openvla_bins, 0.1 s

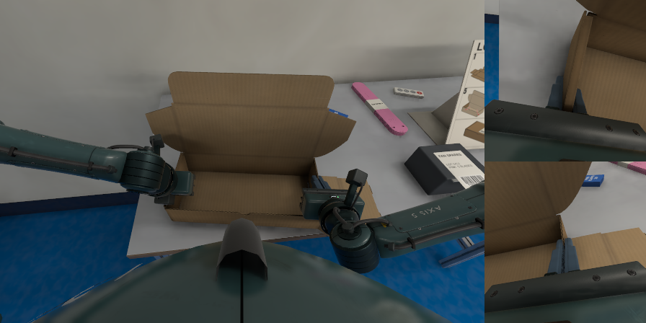R 182 48 537, 3 -41 91, 100 4 -2, 2. L -160 71 568, 3 26 97, 100 3 -4, 9. Base. Head 0 50. Camera 500, 0 -65 -76

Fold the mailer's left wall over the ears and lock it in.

128 128 128 128 128 128 0 128 128 128 128 128 128 38 128 128 128 128 128
